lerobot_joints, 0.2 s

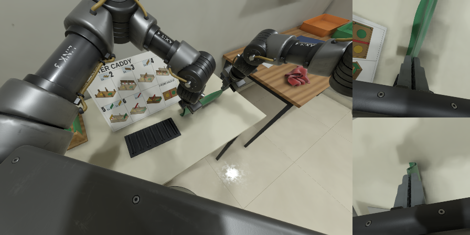R joints 99 11 -113 70 -55 2 16, 695 -95 115, 34 15 -93, -63 -70 -34, 3. L joints 107 2 -117 111 -71 -17 -23, 527 64 116, 44 6 -90, -57 -75 -33, 3. Torso joints 757. Head 15 55. Camera 119 16 592, 56 15 -82, 26 -97 0
{"right_j1.pos": 99.1, "right_j2.pos": 10.8, "right_j3.pos": -113.5, "right_j4.pos": 70.5, "right_j5.pos": -54.9, "right_j6.pos": 2.3, "right_j7.pos": 16.3, "right_grip.pos": 2, "left_j1.pos": 107.1, "left_j2.pos": 2.1, "left_j3.pos": -116.9, "left_j4.pos": 110.9, "left_j5.pos": -70.9, "left_j6.pos": -17.0, "left_j7.pos": -22.8, "left_grip.pos": 3, "t1.pos": 756.7, "pan.pos": 14.8, "tilt.pos": 54.9}

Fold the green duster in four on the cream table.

{"right_j1.pos": 98.4, "right_j2.pos": 16.7, "right_j3.pos": -113.4, "right_j4.pos": 80.0, "right_j5.pos": -54.2, "right_j6.pos": -2.3, "right_j7.pos": 18.3, "right_grip.pos": 5, "left_j1.pos": 107.5, "left_j2.pos": -4.5, "left_j3.pos": -119.5, "left_j4.pos": 111.6, "left_j5.pos": -69.3, "left_j6.pos": -16.8, "left_j7.pos": -15.7, "left_grip.pos": 5, "t1.pos": 756.7, "pan.pos": 14.8, "tilt.pos": 54.9}
